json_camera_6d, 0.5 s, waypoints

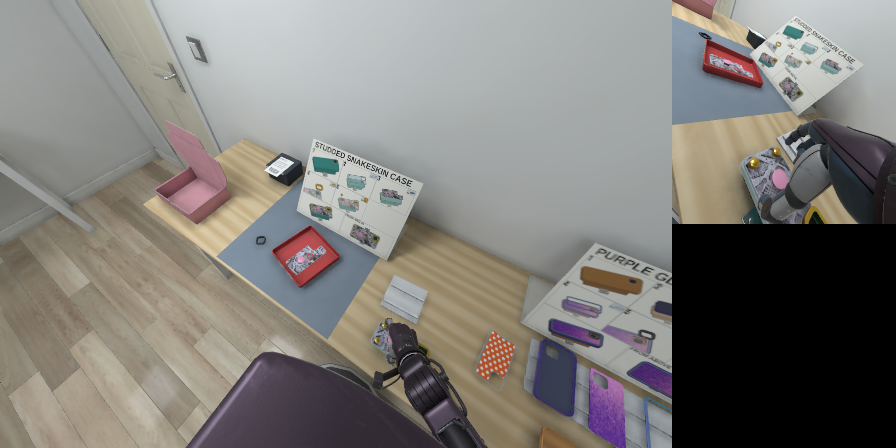R 138 306 626, -11 53 84, 7 -84 53, 47, tips 13 1 102, 14 84 103, 6 38 58, -8 34 52, -18 33 47. Base. Camera 771, 0 -60 -80
{"arm": {"position": [0.138, 0.306, 0.626], "rotation": [-0.992, -0.117, -0.050, 0.073, -0.842, 0.534], "gripper": 0.047, "thumb": [0.013, 0.001, 0.102], "index": [0.014, 0.084, 0.103], "middle": [0.006, 0.038, 0.058], "ring": [-0.008, 0.034, 0.052], "little": [-0.018, 0.033, 0.047]}, "base": [0.000, 0.000, 0.000]}

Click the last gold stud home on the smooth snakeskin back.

{"arm": {"position": [0.197, 0.309, 0.593], "rotation": [-0.887, -0.460, 0.026, 0.410, -0.760, 0.504], "gripper": 0.061, "thumb": [0.012, -0.011, 0.103], "index": [0.013, 0.089, 0.104], "middle": [0.006, 0.037, 0.062], "ring": [-0.008, 0.034, 0.055], "little": [-0.018, 0.033, 0.048]}, "base": [0.000, 0.000, 0.001]}
